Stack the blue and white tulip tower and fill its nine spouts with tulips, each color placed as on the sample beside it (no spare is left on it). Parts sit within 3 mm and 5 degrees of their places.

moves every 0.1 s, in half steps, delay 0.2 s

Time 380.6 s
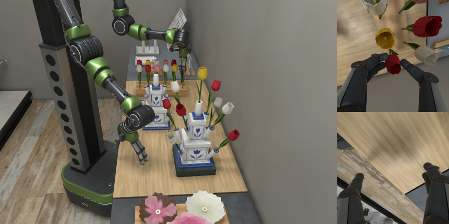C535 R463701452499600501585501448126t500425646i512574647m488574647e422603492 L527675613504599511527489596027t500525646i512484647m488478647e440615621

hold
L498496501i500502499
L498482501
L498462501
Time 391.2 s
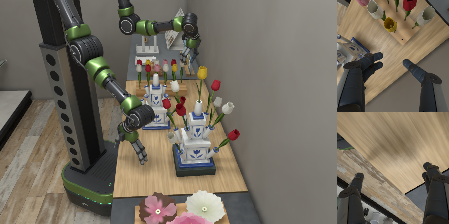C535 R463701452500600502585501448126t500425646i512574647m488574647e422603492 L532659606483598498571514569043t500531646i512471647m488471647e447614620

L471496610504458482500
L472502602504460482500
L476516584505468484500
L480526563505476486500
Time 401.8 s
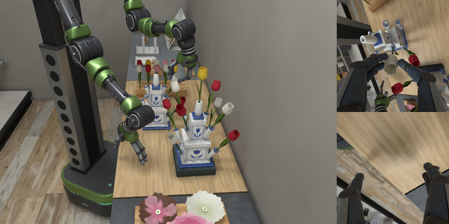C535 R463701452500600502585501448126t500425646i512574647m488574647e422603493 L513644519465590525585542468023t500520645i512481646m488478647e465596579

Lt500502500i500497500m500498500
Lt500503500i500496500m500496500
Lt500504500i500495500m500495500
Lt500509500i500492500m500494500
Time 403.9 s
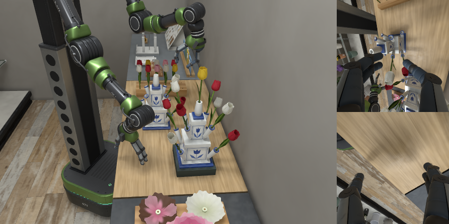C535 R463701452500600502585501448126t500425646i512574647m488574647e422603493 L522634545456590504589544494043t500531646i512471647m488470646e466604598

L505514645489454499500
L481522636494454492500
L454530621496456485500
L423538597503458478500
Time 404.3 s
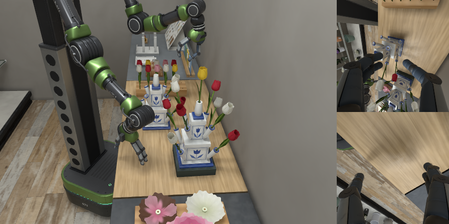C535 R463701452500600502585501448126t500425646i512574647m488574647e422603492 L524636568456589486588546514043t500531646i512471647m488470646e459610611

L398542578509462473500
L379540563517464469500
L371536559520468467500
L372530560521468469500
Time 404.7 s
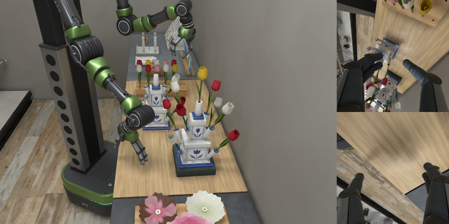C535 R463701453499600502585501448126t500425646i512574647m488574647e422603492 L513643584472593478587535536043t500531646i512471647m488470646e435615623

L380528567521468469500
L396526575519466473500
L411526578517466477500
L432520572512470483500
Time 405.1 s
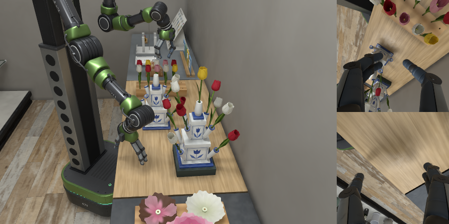C535 R463701452500600502585501448126t500425646i512574647m488574647e422603492 L493648593492599486583514555043t500531646i512471647m488470646e410612639

L451516561507474487500
L470508540504482492500
L484504522
hold
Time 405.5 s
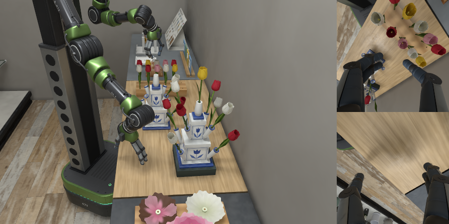C535 R463701452500600501585501448126t500425646i512574647m488574647e422603492 L483651605505600492573502568043t500531646i512471647m488470646e399606649

hold
hold
hold
hold
L497502500
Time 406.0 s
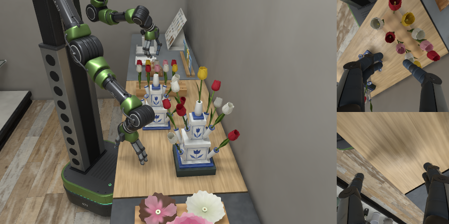C535 R463701452499600501585501448126t500425646i512574647m488574647e422603492 L482652606506600493571501570043t500531646i512471647m488470646e398606650

hold
hold
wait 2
B496500500
B484502499
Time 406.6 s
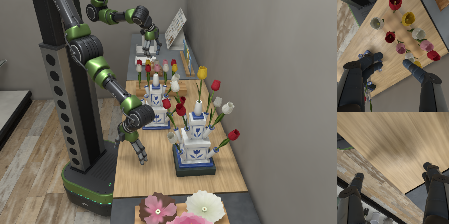C535 R463701452499600502585501448126t500425646i512574647m488574647e422603492 L482652606506600493571501570043t500531646i512471647m488470646e398606650

B467504498
L489496506 B454506498
B449506498
B453506498
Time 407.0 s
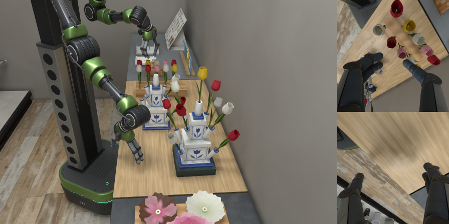C535 R454702457499600502585502447126t500425646i512574647m488574647e411603499 L473652611505600493571501570043t500531646i512471647m488470646e388605657

B464505498
B481503499
B491504500
B487511499
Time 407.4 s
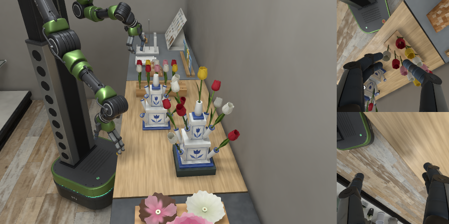C535 R436699467501600501585500447126t500425646i512574647m488574647e398602506 L456651621507600492572501570043t500531646i512471647m488470646e375606664

B476520498
B469525497
B471522498
B480514499
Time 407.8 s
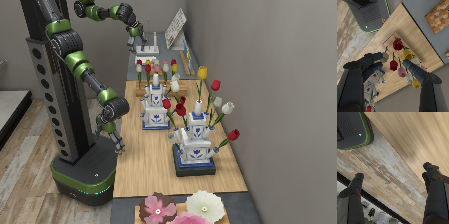C535 R435702473499600502584502446126t500425646i512574647m488574647e392603516 L456652626505600494572501569043t500531646i512471647m488470646e371606674

hold
hold
hold
hold
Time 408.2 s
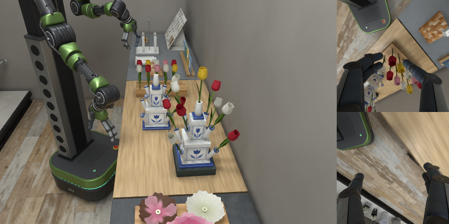C535 R428699483500600501584500446126t500425646i512574647m488574647e390602521 L449652636506600492572501569043t500531646i512471647m488470646e368606679

hold
hold
hold
hold
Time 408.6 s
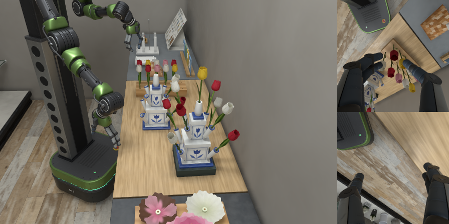C535 R431701479499600502584502446126t500425646i512574647m488574647e389603521 L452652632505600493572501569043t500531646i512471647m488470646e368606679

hold
hold
hold
hold
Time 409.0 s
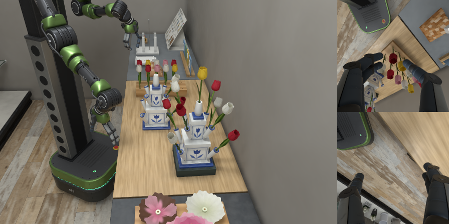C535 R430700481500600501584501446126t500425646i512574647m488574647e390602521 L451652634506600493572501569043t500531646i512471647m488470646e368606679

L497500502
L506506495501500502500
L522518483504500505500
L538530468506500508500
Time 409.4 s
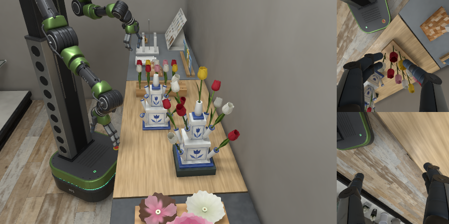C535 R430701480500600501584501446126t500425646i512574647m488574647e389603521 L451652633505600493572501569043t500531646i512471647m488470646e369606678

L546540462506500508500
L535548470505500506500
L519550483
L505536496501500502500
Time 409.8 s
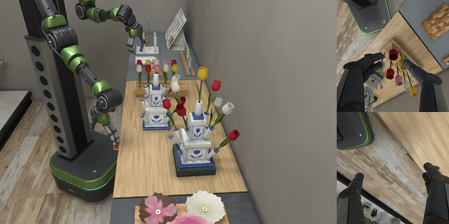C535 R430701480499600502584501446126t500425646i512574647m488574647e390602521 L458658628501600497572502569043t500531646i512471647m488470646e377611672

hold
hold
hold
L500500500
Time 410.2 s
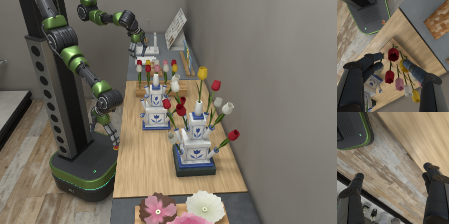C535 R430701480500600501584501446126t500425646i512574647m488574647e389603521 L458663627500600497572502569043t500531646i512471647m488470646e378611671

hold
hold
hold
hold
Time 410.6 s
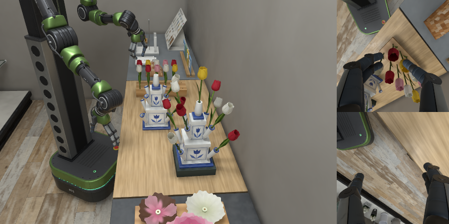C535 R430701480499600502584501446126t500425646i512574647m488574647e390603521 L459663627500600497572502569043t500531646i512471647m488470646e378611671

hold
hold
L500516503
L501530502
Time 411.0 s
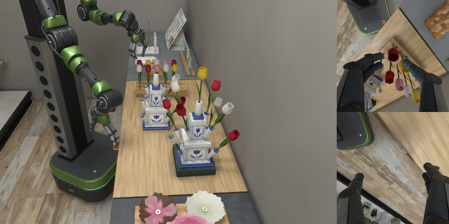C535 R430701480500600501584501446126t500425646i512574647m488574647e389603521 L459663627500600497572502569043t500531646i512471647m488470646e378611671

L500546503
L500552503
L498552504
L500546503
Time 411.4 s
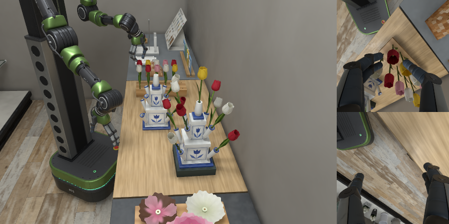C535 R430701480500600501584501446126t500425646i512574647m488574647e390603521 L459669627500600497572502569043t500531646i512471647m488470646e378611671

L498530501
hold
hold
hold
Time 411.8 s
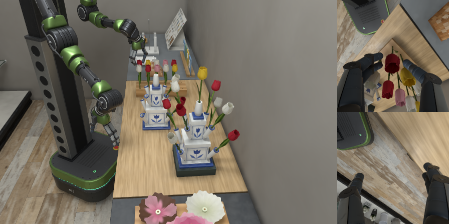C535 R430701480500600502584501446126t500425646i512574647m488574647e389603521 L459675627500600497572502569043t500531646i512471647m488470646e379611670

hold
Lt500494500i500505500m500504500
hold
Lt500494500i500505500m500504500
Lt500494500i500505500m500504500
Lt500494500i500505500m500504500
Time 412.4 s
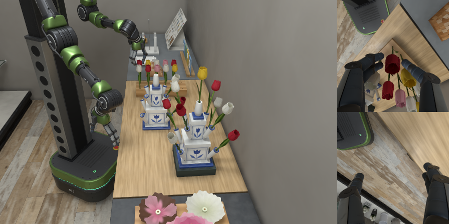C535 R430701480500600501584501446126t500425646i512574647m488574647e389603521 L459675627500600497572502569035t500526646i512474647m488473646e379611670

Lt500494500i500505500m500504500
Lt500499500i500505500m500499500
Lt500497499i500502500m500501500
Lt500496498i500502499m500502499
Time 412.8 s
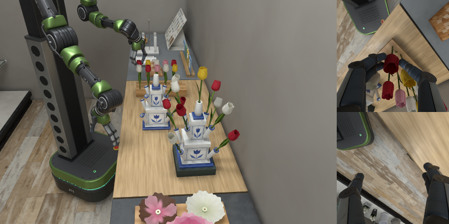C535 R430701480500600502584501446126t500425646i512574647m488574647e389603521 L459675627500600497572502569027t500521646i512479647m488476647e379611670

Lt500495499i500502499m500503500
L498492501t500496499i500503499
L498476501
L498454501
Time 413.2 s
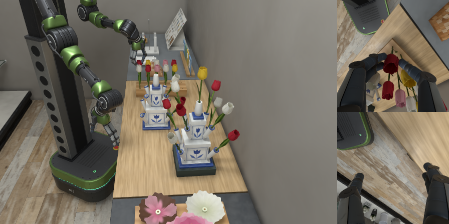C535 R430701480500600502584501446126t500425646i512574647m488574647e389603521 L459675627500600497572502569026t500520646i512479647m488476647e379611670

L498436501
L494426499500504500500
L486420495500508500500
L465426484498522497500
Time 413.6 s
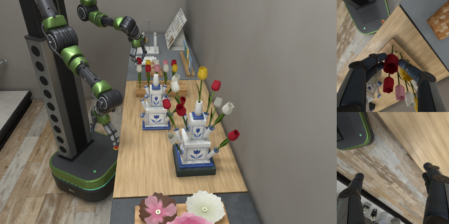C535 R430701480500600502584501446126t500425646i512574647m488574647e389603521 L459668627500600497572502569025t500520646i512479647m488476647e378611671

L439438466494540492500
L423452448490556487500
L423464436489566483500
L440470422489570479500
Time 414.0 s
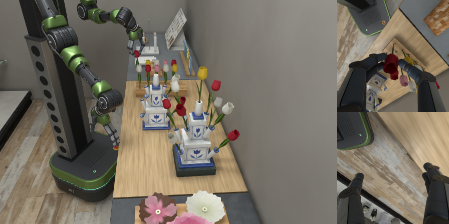C535 R430701480499600502584501446126t500425646i512574647m488574647e389603521 L453656624502600495581501558025t500520646i512479647m488476647e376608679

L464476407489572476500
L487482391488570471500
L503486379490568467500
L512490375492566463500
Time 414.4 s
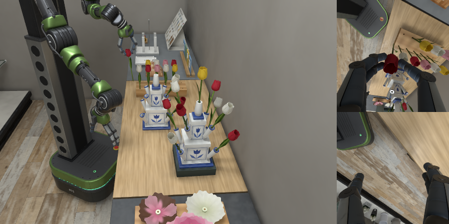C535 R430701480500600501584501446126t500425646i512574647m488574647e390603521 L444652611511599488597492524025t500520646i512479647m488476647e383606690

L515492375495566461500
L517494381497564460500
L515496388498562461500
L514506401499552466500
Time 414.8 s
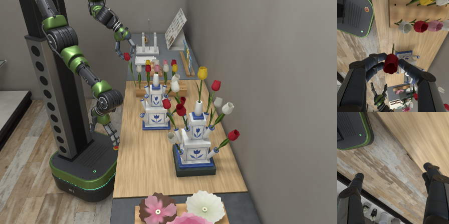C535 R430701480499600501584501446126t500425646i512574647m488574647e390603521 L447650590524594478595473488025t500519646i512479647m488476647e390609686

L515522421498538474500
L514526446498524484500
L509520473
hold
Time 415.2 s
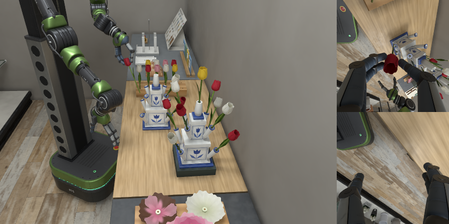C535 R430701480500600501584501446126t500425646i512574647m488574647e389603521 L450651574533589470582457463025t500519646i512479647m488476647e393611681

hold
hold
hold
hold
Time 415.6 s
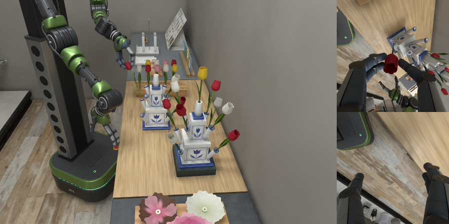C535 R430701480500600502584501446126t500425646i512574647m488574647e389603521 L451653572534588468580455460025t500519646i512479647m488476647e393611680

hold
L505502496502500503500
L510504493505502506500
L511510489
L510518490504500505500
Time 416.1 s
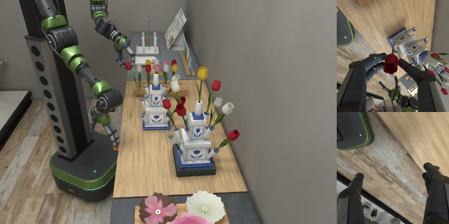C535 R430701480500600502584501446126t500425646i512574647m488574647e389603521 L451654572533589468580456460025t500519646i512479647m488476647e392612678

L510524493
L508522494
L505516496
hold
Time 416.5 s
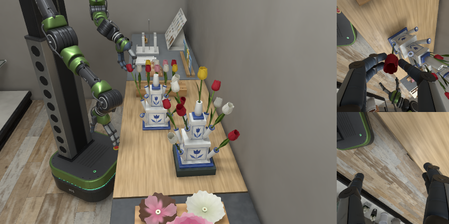C535 R430701480500600502584501446126t500425646i512574647m488574647e389603521 L453657570531590470581459459025t500519646i512479647m488476647e393612675

hold
hold
hold
L505514496
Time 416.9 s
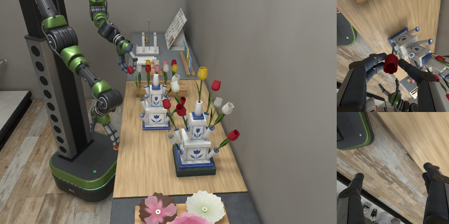C535 R430701480500600502584501446126t500425646i512574647m488574647e389603521 L454658569531590470581459459025t500519646i512479647m488476647e393613675

L513530490
L519546485
L519550483497502500500
L516544485
L511536489
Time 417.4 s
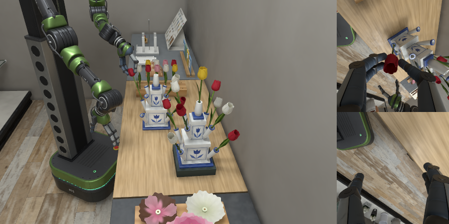C535 R430701480500600501584501446126t500425646i512574647m488574647e389603521 L456663568531590470582459459025t500519646i512479647m488476647e393613672

L508522494
L503510498
hold
hold
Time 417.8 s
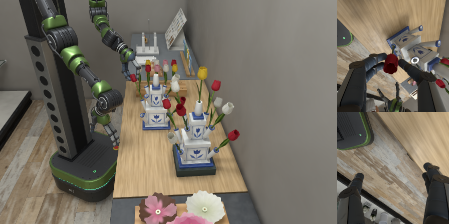C535 R430701480500600502584501446126t500425646i512574647m488574647e389603521 L458669566531590469581458459025t500519646i512479647m488476647e394614669

hold
Lt500499500i500502500
Lt500499500i500501500m500501500
Lt500502500i500498500m500498500
Lt500503500i500497500m500497500
Lt500504500i500495500m500495500
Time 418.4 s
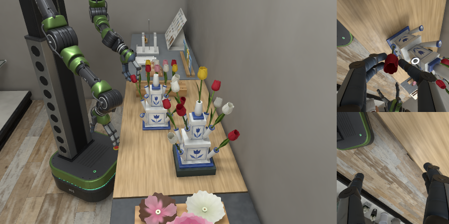C535 R430701480500600502584501446126t500425646i512574647m488574647e389603521 L458669565531590469581458459027t500521646i512478647m488475647e394614669

Lt500509500i500492500m500492500
Lm500496500
Li500496500m500499500
hold
hold
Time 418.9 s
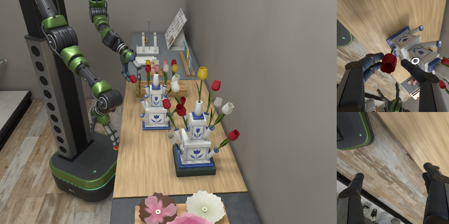C535 R430701480500600502584501446126t500425646i512574647m488574647e389603521 L458669565531590469581458459042t500529646i512471647m488469647e394614669

L496492505
L490476510
L482458516
L474440522
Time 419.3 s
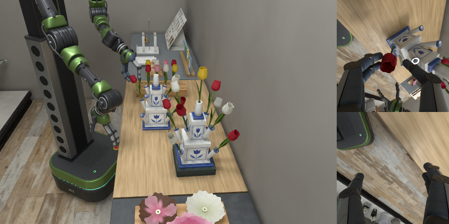C535 R430701480500600502584501446126t500425646i512574647m488574647e389603521 L458669566531590469581458459043t500530646i512470647m488470647e394614670

L477436535501490504500
L486444554501472514500
L501462567503454523500
L513482576503440530500
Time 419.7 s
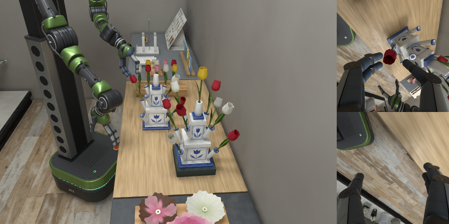C535 R430701480500600502584501446126t500425646i512574647m488574647e389603521 L455660569530590470583459461043t500530646i512470647m488470647e392613675

L518494579503434530500
L518498582505430529500
L516500586505428529500
L514502587506426528500
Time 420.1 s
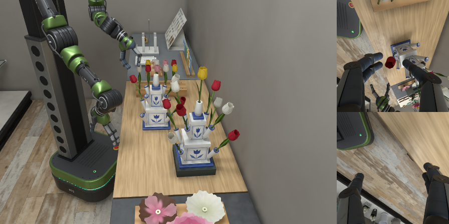C535 R430701480500600502584501446126t500425646i512574647m488574647e390603521 L456657582524595479596474489043t500530646i512470647m488470647e391613674

L511504587506426528500
L509504584506426528500
L508504580506426528500
L506504574507430525500
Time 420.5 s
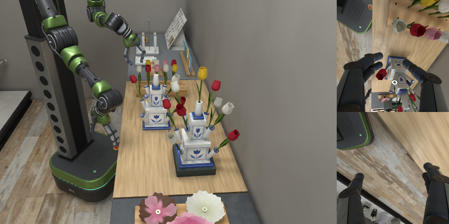C535 R430701480500600502584501446126t500425646i512574647m488574647e389603521 L459657596514598490595489528043t500530646i512470647m488470647e390613670

L505514562506438521500
L503530546505452516500
L500536533503468510500
hold
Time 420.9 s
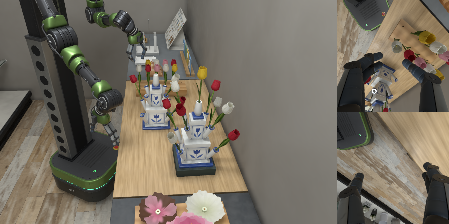C535 R430701480500600502584501446126t500425646i512574647m488574647e389603521 L460659607503600496579500561043t500530646i512470647m488470647e390614665

L499512508501494502500
hold
hold
hold
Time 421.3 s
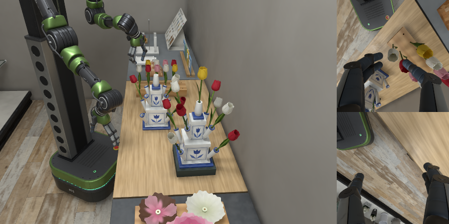C535 R430701480500600502584501446126t500425646i512574647m488574647e389603521 L460663610500600497572502569043t500530646i512470647m488470647e391614665

L498514501
L500530500
L498546501
L500552500
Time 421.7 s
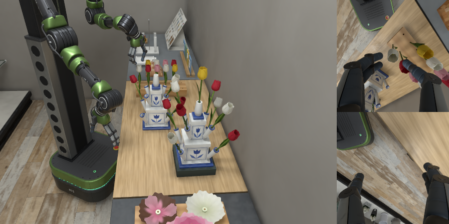C535 R430701480500600502584501446126t500425646i512574647m488574647e389603521 L460665610500600497572502569043t500530646i512470647m488470647e391614664

L500550503
L500544503
L500530503
L498516501
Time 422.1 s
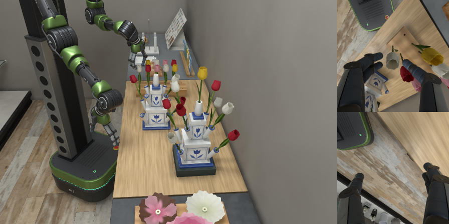C535 R430701480500600502584501446126t500425646i512574647m488574647e389603521 L460673610500600497572502569043t500530646i512470647m488470647e391614664

hold
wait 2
Lt500494500i500506500m500506500
hold
Lt500494500i500506500m500506500
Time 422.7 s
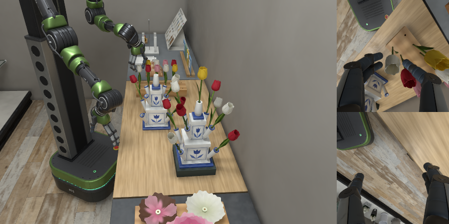C535 R430701480500600502584501446126t500425646i512574647m488574647e389603521 L460675610500600497572502569043t500530646i512470647m488470647e391614664

Lt500494500i500506500m500506500
Lt500494500i500506500m500506500
Lt500499500i500506500m500501500
Li500506499m500501499
